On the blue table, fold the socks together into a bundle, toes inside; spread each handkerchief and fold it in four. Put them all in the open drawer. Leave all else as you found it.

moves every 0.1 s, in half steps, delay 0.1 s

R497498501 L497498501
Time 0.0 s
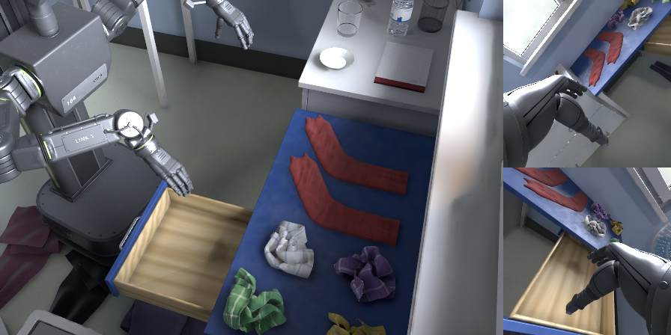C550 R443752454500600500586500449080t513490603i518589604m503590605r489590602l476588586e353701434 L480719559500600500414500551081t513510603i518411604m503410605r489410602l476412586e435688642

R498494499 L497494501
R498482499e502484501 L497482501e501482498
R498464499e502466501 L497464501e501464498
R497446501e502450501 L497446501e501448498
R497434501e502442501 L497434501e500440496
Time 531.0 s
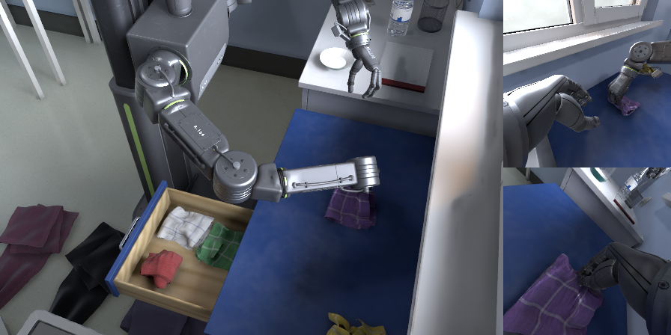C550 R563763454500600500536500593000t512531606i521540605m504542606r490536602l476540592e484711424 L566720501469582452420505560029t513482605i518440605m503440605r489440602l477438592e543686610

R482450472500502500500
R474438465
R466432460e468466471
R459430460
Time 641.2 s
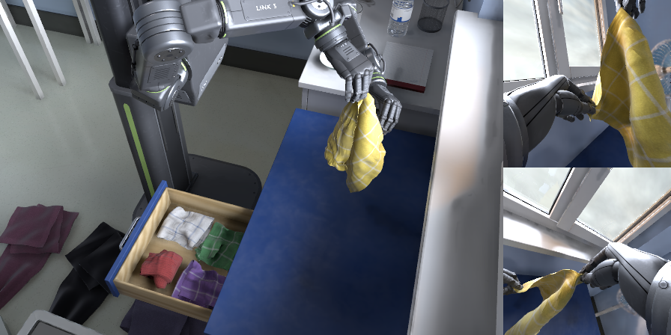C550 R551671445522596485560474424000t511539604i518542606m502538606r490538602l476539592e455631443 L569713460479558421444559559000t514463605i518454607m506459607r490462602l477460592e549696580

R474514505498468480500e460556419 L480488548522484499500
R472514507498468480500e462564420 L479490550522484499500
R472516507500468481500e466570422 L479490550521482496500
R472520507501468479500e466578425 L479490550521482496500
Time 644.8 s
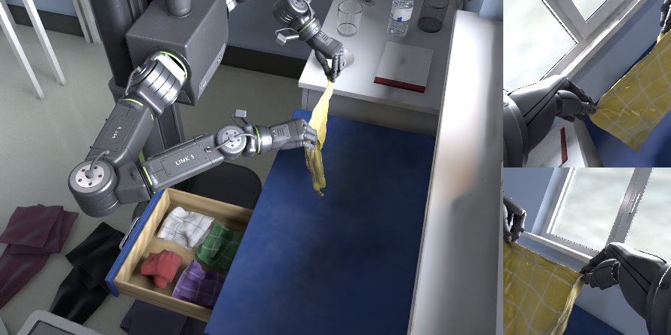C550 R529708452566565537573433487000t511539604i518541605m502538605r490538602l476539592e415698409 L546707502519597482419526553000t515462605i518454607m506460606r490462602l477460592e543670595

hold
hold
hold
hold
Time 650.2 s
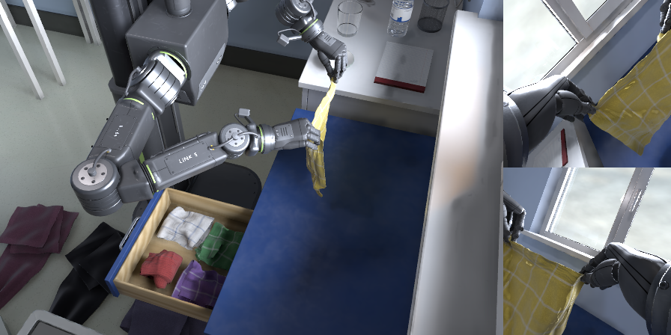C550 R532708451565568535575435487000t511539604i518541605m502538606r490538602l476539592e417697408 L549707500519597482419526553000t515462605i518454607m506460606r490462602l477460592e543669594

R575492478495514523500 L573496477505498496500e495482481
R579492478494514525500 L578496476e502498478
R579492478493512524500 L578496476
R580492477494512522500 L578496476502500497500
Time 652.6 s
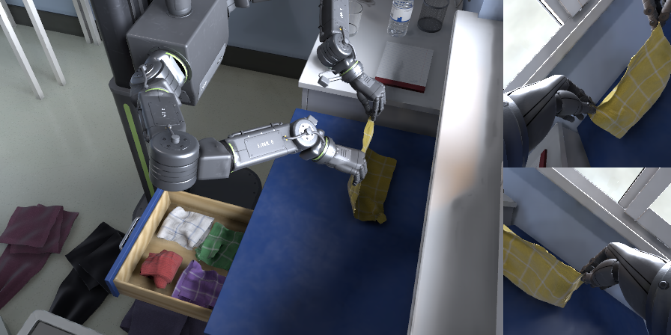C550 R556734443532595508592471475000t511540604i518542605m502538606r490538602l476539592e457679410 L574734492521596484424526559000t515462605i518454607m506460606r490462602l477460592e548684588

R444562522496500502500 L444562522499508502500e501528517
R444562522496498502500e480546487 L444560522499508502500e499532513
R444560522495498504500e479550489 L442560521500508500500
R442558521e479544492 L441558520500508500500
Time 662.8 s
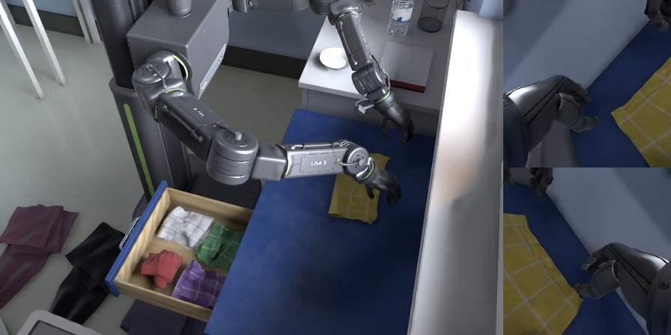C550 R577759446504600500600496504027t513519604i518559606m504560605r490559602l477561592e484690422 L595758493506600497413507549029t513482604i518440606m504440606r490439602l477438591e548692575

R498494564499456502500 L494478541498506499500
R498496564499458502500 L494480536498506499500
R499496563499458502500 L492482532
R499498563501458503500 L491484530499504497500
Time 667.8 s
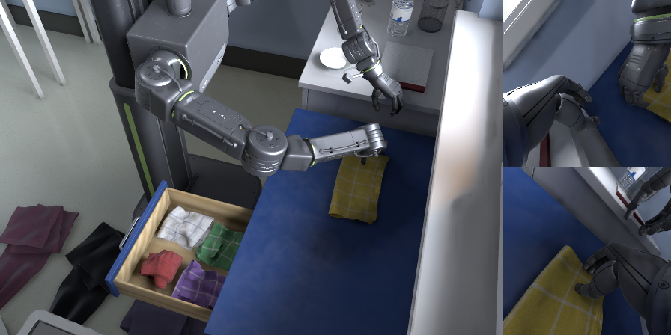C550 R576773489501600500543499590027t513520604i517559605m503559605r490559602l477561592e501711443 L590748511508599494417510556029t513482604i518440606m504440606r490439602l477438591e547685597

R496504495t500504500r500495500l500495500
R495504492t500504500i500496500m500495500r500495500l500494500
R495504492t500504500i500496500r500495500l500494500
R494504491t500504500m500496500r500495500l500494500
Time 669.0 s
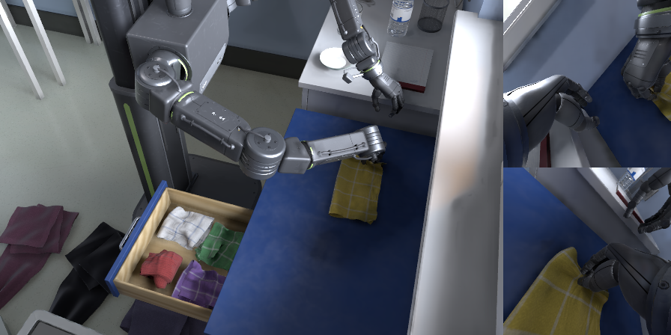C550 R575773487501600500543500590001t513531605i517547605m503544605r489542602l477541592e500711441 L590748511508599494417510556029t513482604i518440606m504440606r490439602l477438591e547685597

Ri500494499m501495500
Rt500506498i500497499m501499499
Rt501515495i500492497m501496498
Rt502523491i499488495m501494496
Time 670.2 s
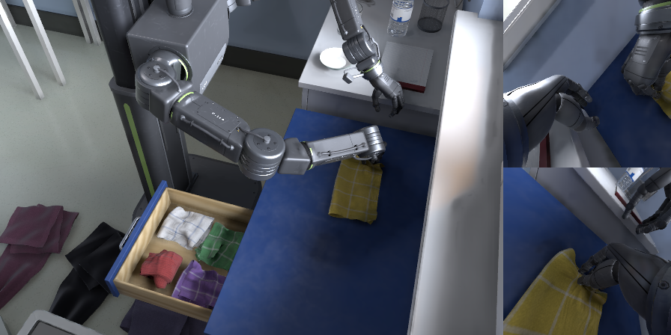C550 R575771486501600501543499590000t513532606i521545606m501543606r489539603l477540592e499710439 L590748511508599494417510556029t513482604i518440606m504440606r490439602l477438591e546685597

R489448472516500493500
R489456472516500493500
R491466473513500494500
R493478481
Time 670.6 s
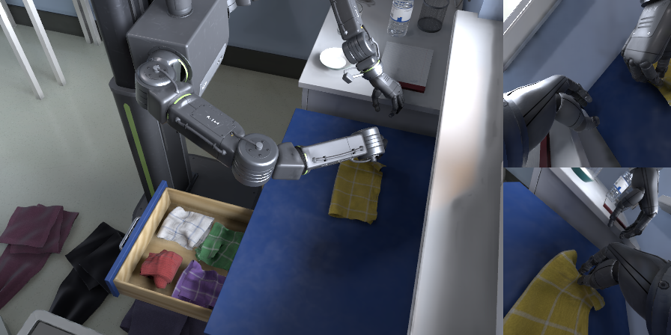C550 R574764482504600509543490590000t513532606i521545606m501543606r489539603l477540592e495709434 L590748511508599494417510556029t513482604i518440606m504440606r490439602l477438591e546685597

hold
R497496498
hold
hold
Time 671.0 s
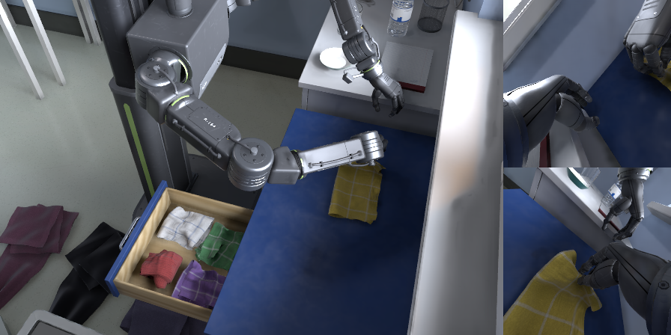C550 R573761480506599512542487590000t513532606i521545606m501543606r489539603l477540592e493709432 L590748511508599494417510556029t513482604i518440606m504440606r490439602l477438591e546685597

hold
hold
hold
R499500502
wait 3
R495490492504500498500 L497498501
R492480483507500497500 L496498500
R487470468510500495500e479498477 L493496496501502498500
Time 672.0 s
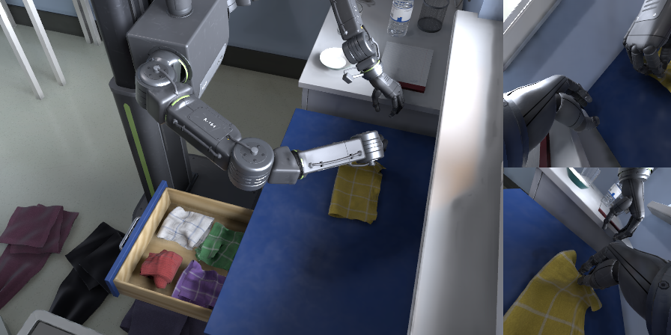C550 R573761480506599512542486590000t513532606i521545606m501543606r489539603l477540592e493710432 L590748511508599494417510556029t513482604i518440606m504440606r490439602l477438591e546685597

R483466459513498494500e472498473 L491496492
R480472448517498492500e467506470 L486498484
R477478441520500491500e461514469 L484502476500502500500
R477486439522500490500e463522472 L479504466500504500500
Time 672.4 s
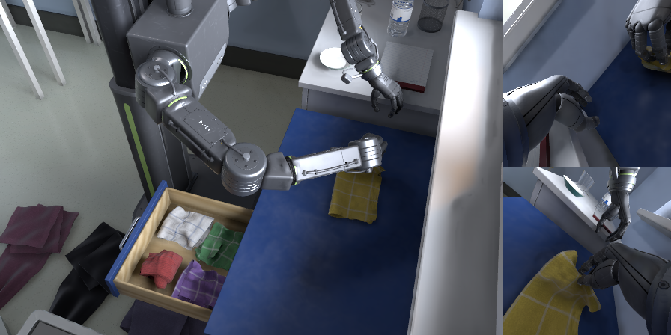C550 R571756474509598519541479589000t513532606i521545606m501543606r489539603l477540592e488709427 L589748510509599494418510556029t513482604i518440606m504440606r490439602l477438591e547685596

R476490436522500490500 L477506458
R476500436522500490500 L473508453
R477506439520500491500 L471510447
R479514442517500492500 L471510444
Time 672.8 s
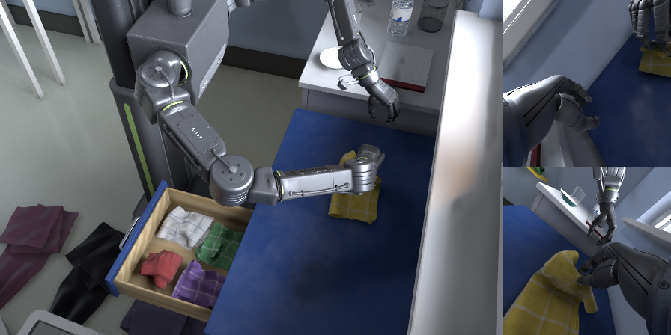C550 R568754464515594531540466585000t513532606i521545606m501543606r489538602l477540592e481713422 L585749504509599494419510558029t513482604i518440606m504440606r490439602l477438591e548685591

R480520448516500493500 L471512444501500503500
R481524451514500492500 L471514444e502510443
R482526456513500494500 L471516444501500503500e501510442
R482528461513500494500 L471518444499500502500e499510441
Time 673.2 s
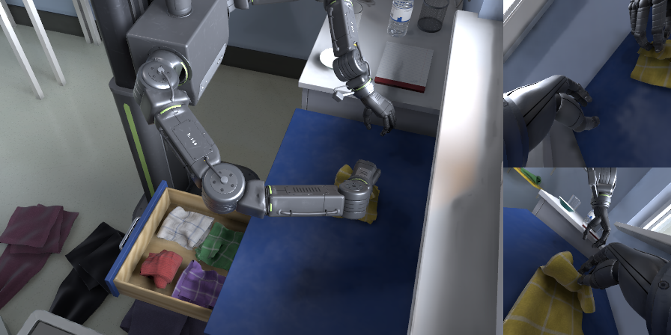C550 R565757455519590540538456581000t513532606i521545606m501543606r489538602l477540592e477718421 L581751494507600495419509558029t513482604i518440606m504440606r490439602l477438591e548687583

R484530464512500496500 L470522446498500503500
R487534468510500495500 L471524447497498505500
R489534472510500495500 L473526448496498507500
R490534475510500495500 L475526449496496507500
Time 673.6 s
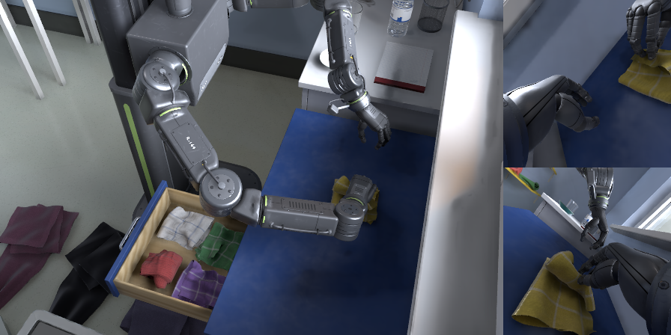C550 R562762449521586546537449578000t513532606i521545606m501543606r489538602l477540592e476722422 L576755485506600494419508557029t513482604i518440606m504440606r490439602l477438591e548689574

R491534480509500496500 L476528452496494507500
R492528486508500495500 L480524460495494504500
R494522491 L486520470495494504500
R495512497504500498500 L492512483
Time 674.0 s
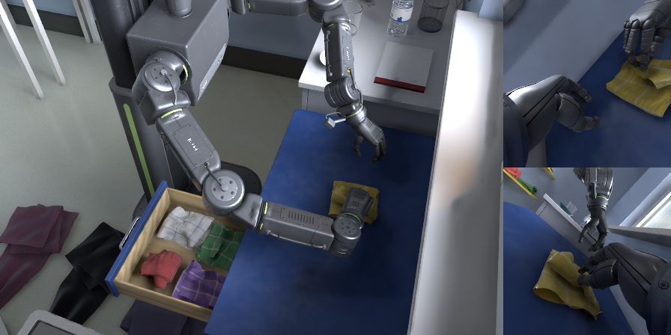C550 R561768445524583551535444575000t513532606i521546606m501543606r489538602l477540592e477725424 L572760477502600493417506555029t513482604i518440606m504440606r490439602l477438591e547694566

hold
R499500502500500500500
hold
hold
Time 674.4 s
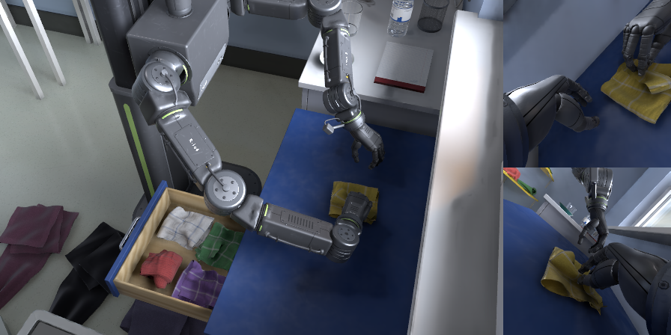C550 R561770444525581553535442574000t513532606i521546606m501543606r489538602l477540592e478727425 L571761474501600491416505554029t513482604i518440606m504440606r490439602l477438591e546695563

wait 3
R498496503 L500498504
hold
R498496503
hold
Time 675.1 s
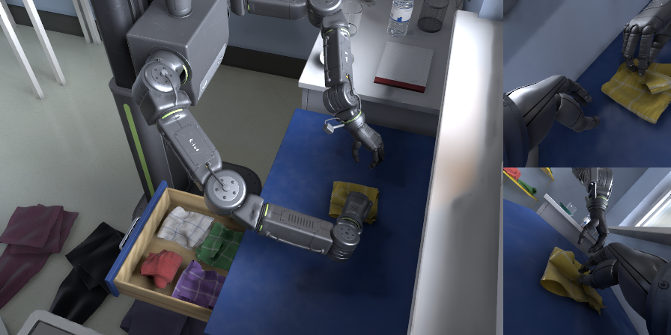C550 R561769444524582552535442574000t513532606i521546606m501543606r489538602l477540592e478726425 L571761474501600491416506554029t513482604i518440606m504440606r490439602l477438591e547695564

hold
L497500493499496502500
L493504484499492506500
L491510473496486510500
L488516467495484511500e487516459
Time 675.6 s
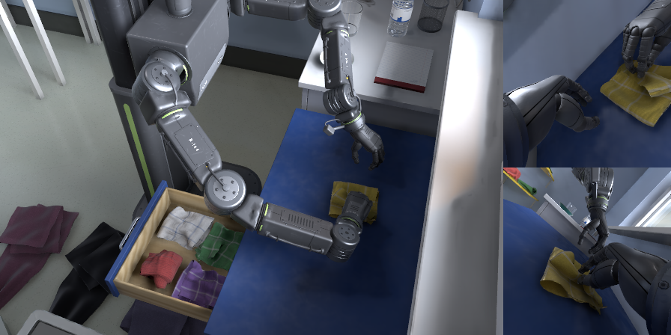C550 R561769444524582552535442574000t513532606i521546606m501543606r489538602l477540592e478726425 L571762473499600491414504551029t513482604i518440606m504440606r490439602l477438591e546696563

L485522463494484510500
L485528463496488507500
L486532466497492505500
L487536471
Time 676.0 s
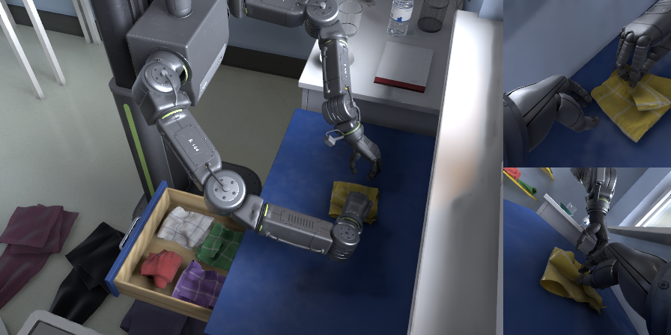C550 R561769444524582552535442574000t513532606i521546606m501543606r489538602l477540592e478727425 L569766466495599488410500544029t513482604i518440606m504440606r490439602l477438591e544699556

L490532478
L492526486
L495516492
hold
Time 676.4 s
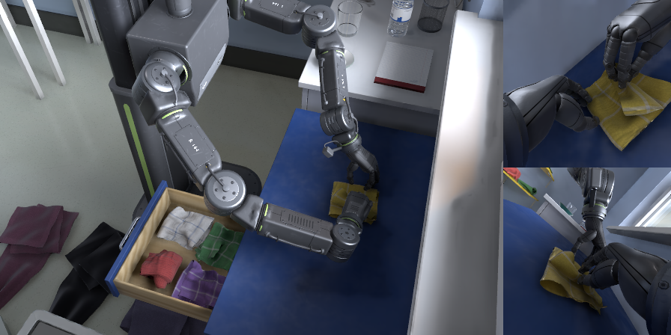C550 R561769444524582552535442574000t513532606i521546606m501543606r489538602l477540592e478727425 L567771463494599488410500543029t513481604i518440606m504440606r490439602l477438591e542703551

hold
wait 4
L499500502
L499502502
hold
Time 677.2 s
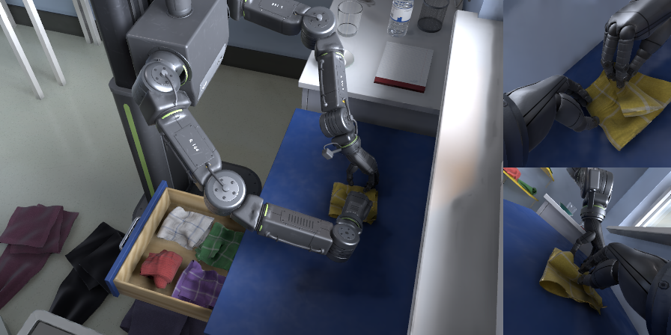C550 R561769444524582552535442574000t513532606i521546606m501543606r489538602l477540592e478727425 L567772462494599488410500543029t513481604i518440606m504440606r490439602l477438591e541704550

L499502502
L499502502
hold
hold
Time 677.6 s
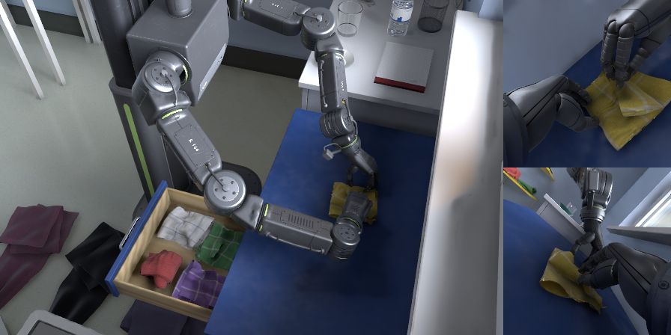C550 R561769444524582552535442574000t513532606i521546606m501543606r489538602l477540592e478727425 L567772462494599488410500543029t513481604i518440606m504440606r490439602l477438591e541705550

hold
hold
L498500503
L498502503
hold
L497502501
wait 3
R499494502493500503500t502525490i496487495m502493497r500501500l499501500 Lm499499500
R499492502487500506500t500510496i497498499m501503500r499511502l498508502e501480491
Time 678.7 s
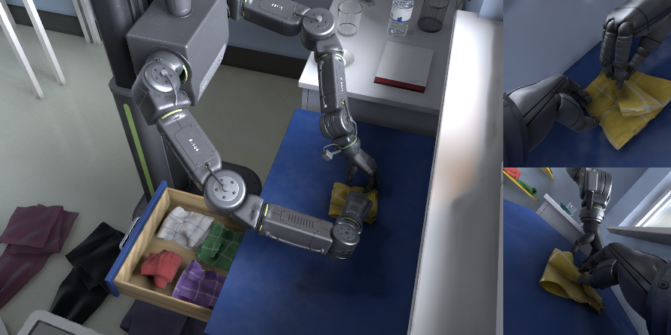C550 R561769444524582552535442574000t513532606i521546606m501543606r489538602l477540592e478727425 L567773462494599488410500543029t513481604i518440606m504440605r490439602l477438591e541705550

R499488502481500507500t499486499i498515500m500519500r497526502l496523502
R498488503480498509500t500473499i499524500m500525500r499529501l500531500
R498490503479498508500t500469499i499522499m501521499r500525498l502525498 Li500500499
R498492503479498508500t500480499i499517498m502515498r502513498
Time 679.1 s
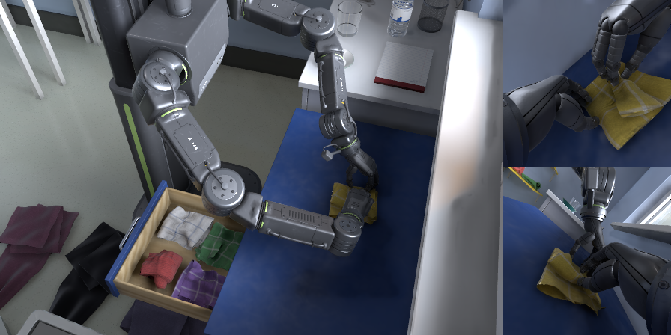C550 R561768444521587545536450578020t513524605i518557607m502558606r487560605l474559595e477723423 L567773462494599488410500543029t513481604i518440606m503440605r490439602l477438591e541705550

R498492503479500508500t500493500i500507499m502508499r502507498l502507498 L499502502m500499501
R498494503479500511500t500499500 Lm501499501
R500494504479500511500i500501500
R500494507480498509500 L498502503
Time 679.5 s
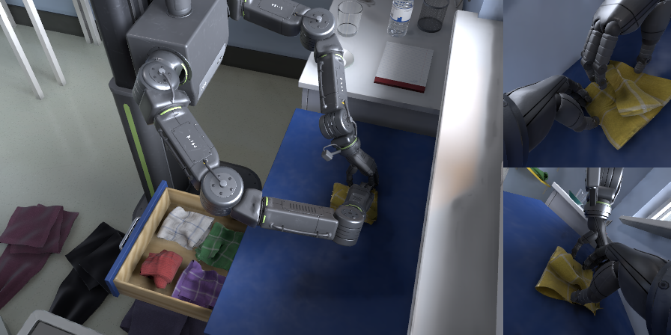C550 R561768444516592535538461584055t513505605i518573606m504573605r489573602l477575592e476720421 L567773462494599488410500543029t513481604i518440605m503440605r490439602l477438591e541705550

R499494509479498508500
R499494509479498508500
R499494509478498510500
R500494507479498511500
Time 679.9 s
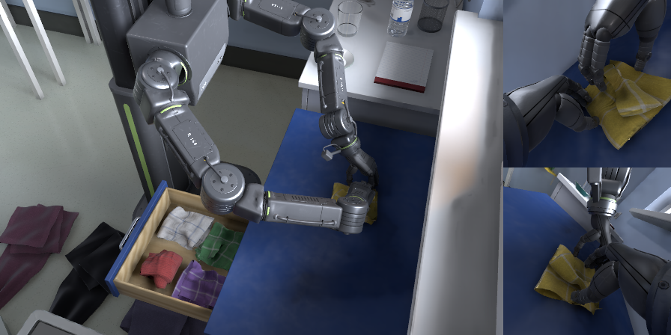C550 R561767444511596524539474588055t513506605i518573605m504573605r490574602l477575592e477716420 L567773462494599488410500543029t513481604i518440605m504440605r490439602l477438591e541705550

R500496507480500509500e518472502 Lm500499501
R500498507480500509500 Lm500499502
R500498507479500508500
R501500506479498508500 Lm499498502
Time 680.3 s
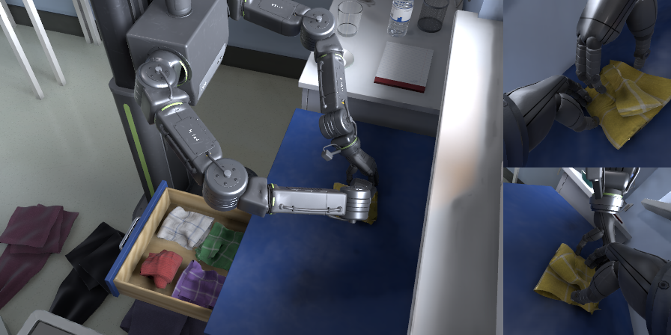C550 R561767445505599513540486591055t513506605i518573605m504573605r490574602l477575592e479712420 L567773462494599488410500543029t513481604i518440605m504440605r490439602l477438591e541705550

R500500504
hold
L499502502
hold
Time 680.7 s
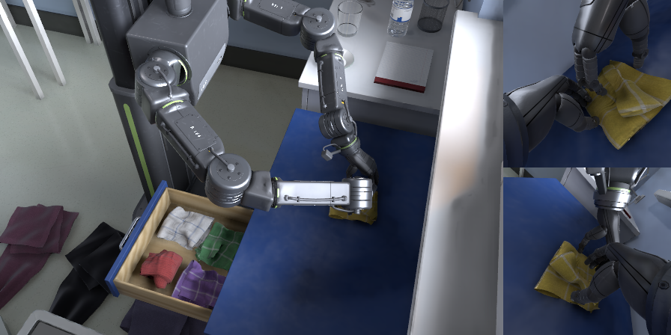C550 R561767445502600504539496592055t513506605i518573605m504573605r490574602l477575592e481710421 L567773462494599487410500543029t513481604i518440605m503440606r490439602l477438591e541705550

Lm500498501
hold
R498502503499500502500
R495508504496496502500
R491516504496494502500
R486522503 Lm500497500
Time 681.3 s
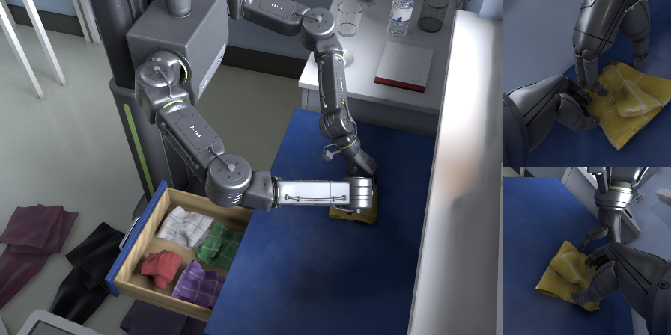C550 R560768445501600503539497592055t513506605i518573605m504573605r490574602l477575592e481710421 L567772462494599488410500543028t513481604i518440605m503440606r490439602l477438591e541705550

R484522495499496502500
R484516483
R485508474 L498500503m500497501
R485502467
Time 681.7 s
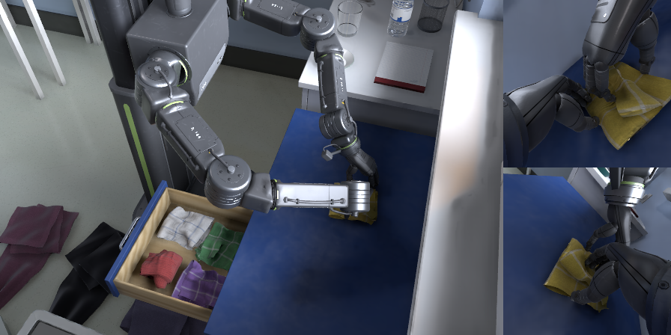C550 R558771444500600502537498593055t513506605i518573605m504573605r490574602l477575592e480711421 L567773462494599488410500543029t513481604i518440605m503440605r490439602l477438591e541705550

R486500466
R486498466 L499502502
R486498466
R486498466
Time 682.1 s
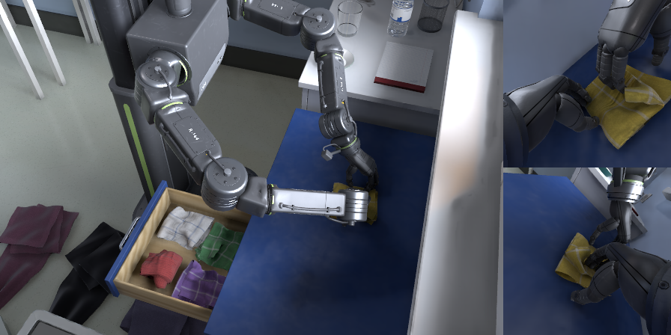C550 R556772439500600502536498593055t513506605i518573605m504573605r490574602l477575592e478712420 L567773462494599488410500543029t513481604i518440605m503439605r490439602l477438591e541705550

R486500466
R484500464
R487500464
R486500466 Lm500498502
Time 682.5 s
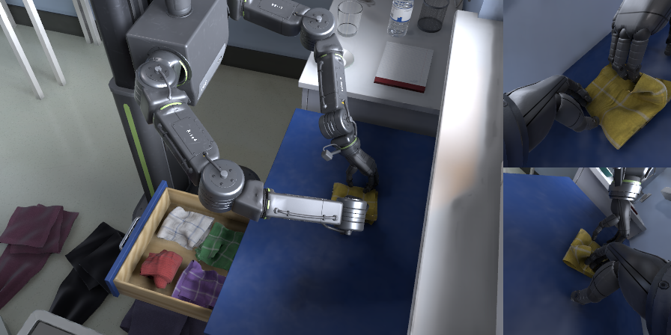C550 R554772433500600502537498593055t513506605i518573605m504573605r490574602l477575592e477712419 L567773462494599488410500543029t513481604i518440605m503439605r490439602l477438591e541705550

R486498466
R486498466
R486492466
R487486468
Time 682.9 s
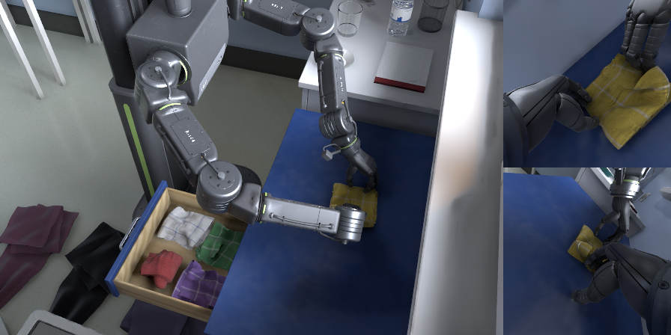C550 R552772427500600502536498593055t513506605i518573605m504573605r490574602l477575592e476712418 L567773462494599488410500543029t513481604i518440605m503440605r490439602l477438591e541705550

R490478475
R493470484 L498502503
R497468493e500480496
R498470499
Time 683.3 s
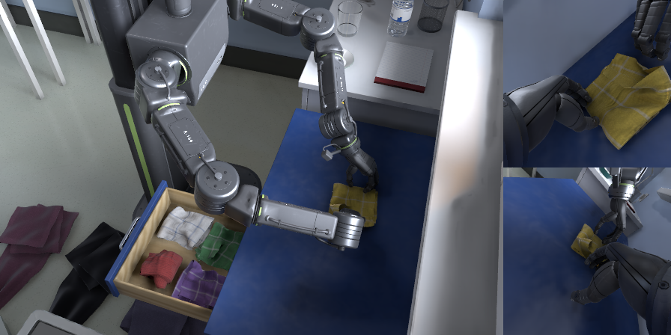C550 R550769422500600502537498593055t513506605i518573605m504573605r490574602l477575592e475711417 L567773462494599488410500543029t513481604i518440605m503440605r490439602l477438591e541705550

R499478502
L499502502
Lm499498501
hold
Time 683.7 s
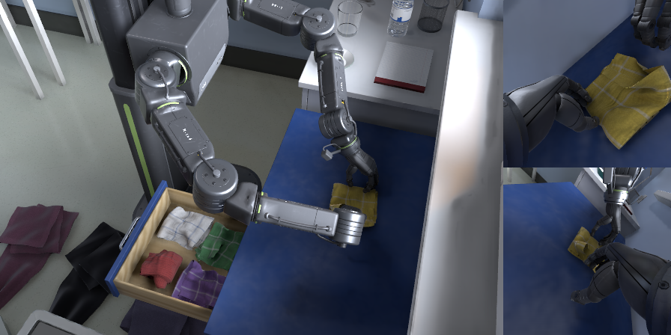C550 R550765421500600502536498593055t513506605i518573605m504573605r490574602l477575592e474708416 L567772462494599488410500543029t513481604i518440605m504440606r490439602l477438591e541705550

hold
R498488511498500503500t500494500i500505500m500505500r500505500l500505498
R500476519495500509500t500493500i500506500m500506500r500506500
R500466535493500515500 Lm500498500
R498462548494500517500e516468505
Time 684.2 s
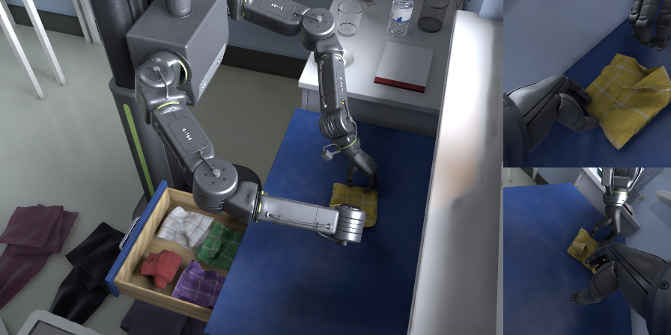C550 R550764422498600501536500593062t513502605i518577605m504577605r490578602l477579590e474707416 L567772462494599488410500543029t513481604i518440605m503440606r490439602l477438591e541705550

R497472562i500501500e511472502
R497486569498500508500e502480501
R495502572e500494500 Lm500498501
R494512571e500502500
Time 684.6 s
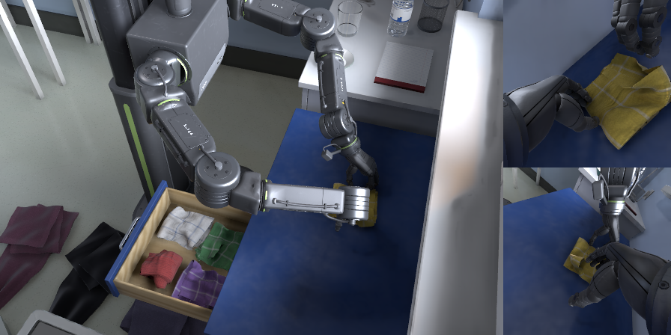C550 R550759431491600498536505593068t513499605i518579605m504579605r490580602l477580590e476703416 L567773462494599488410500543029t513481604i518440605m503440605r490439602l477438591e541705550

R492526563
R491538553
R491542537
R493538524
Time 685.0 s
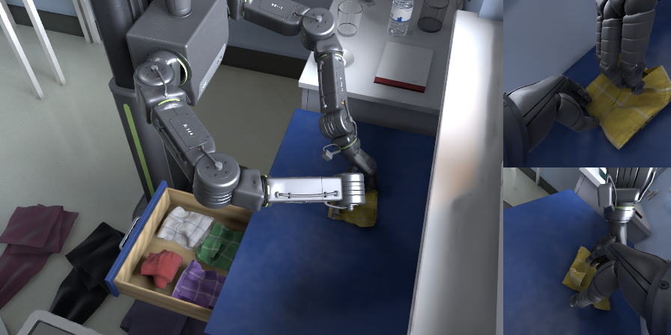C550 R549763441490599498536506593068t513499605i518579605m504579605r490580602l477580590e475704416 L567773462494599488410500543029t513481604i518440605m503440605r490439602l477438591e541705550

R494524513
hold
hold
hold
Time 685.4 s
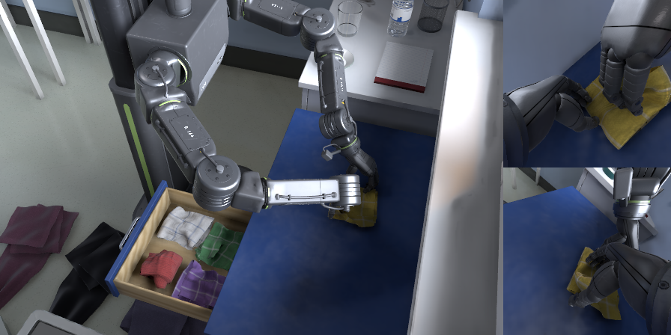C550 R548768444490599498536505593068t513499605i518579605m504579605r490580602l477580590e475706416 L567773462494599488410500543029t513481604i518440605m503440605r490439602l477438591e541705550

hold
L499502502
hold
R500500500 Lm501499501
Lm501498502
hold
Lm500498502
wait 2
R497506501 L498502503
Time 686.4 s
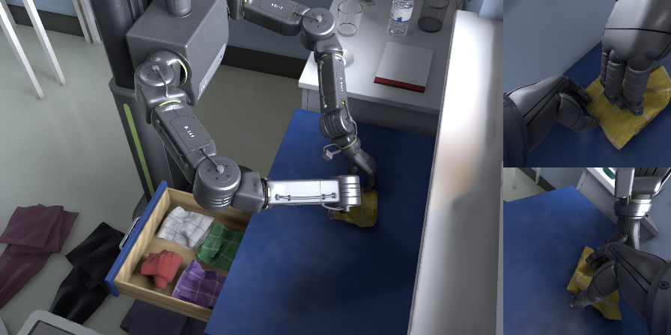C550 R548768444490599498536505593068t513499605i518579605m504579605r490580602l477580590e475706417 L567772462494599488410500543029t513481604i518440605m504440606r490439602l477438591e541705550

R497512498
R494516491 Lm499497501
R494514482
R492510474
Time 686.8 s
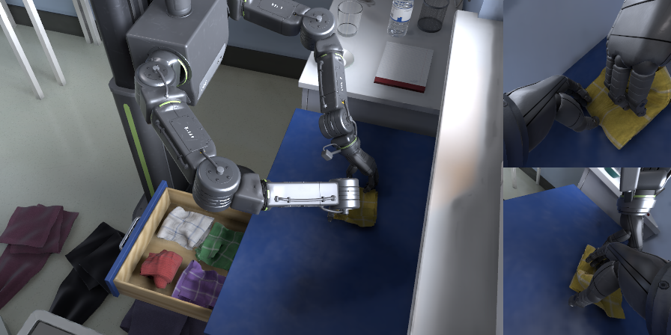C550 R548770443490599498536505593068t513499605i518579605m504579605r490580602l477580590e475707417 L567772462494599487410500543029t513481604i518440605m504440606r490439602l477438591e541705550

R494504468 Lm499498500
R501502468500502500500
R508500468500504500500
R515498472500506500500
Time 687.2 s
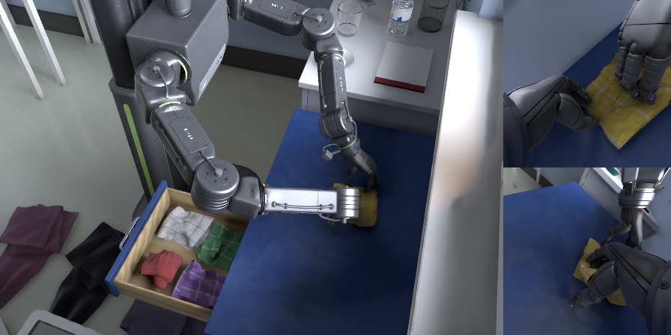C550 R547771438490600498537505593068t513499605i518579605m504579605r490580602l477580590e474708416 L567773462494599488410500543029t513481604i518440605m503439605r490439602l477438591e541705550

R521498473500508500500 Lm500498501
R526498476500510500500
R530498478500510500500
R530498478497510501500 Lm500499501
